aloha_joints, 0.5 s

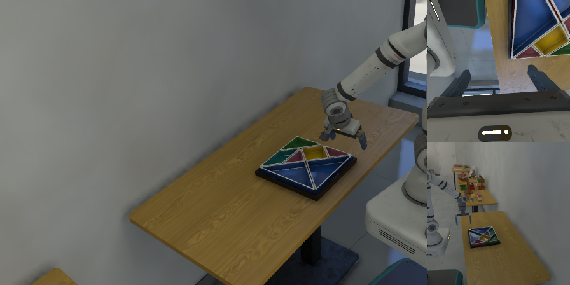R joints -35 -2 138 -28 59 132, 328 81 193, 8 -43 -90, 98 18 0, 110. Torso joints 412. Base. Camera -555 1165 1127, 72 -44 -54, -59 -80 -14
[-0.614, -0.042, 2.412, -0.480, 1.026, 2.312, 1.00, 0.412, 0.000, 0.000, 0.000]

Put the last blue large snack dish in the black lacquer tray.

done
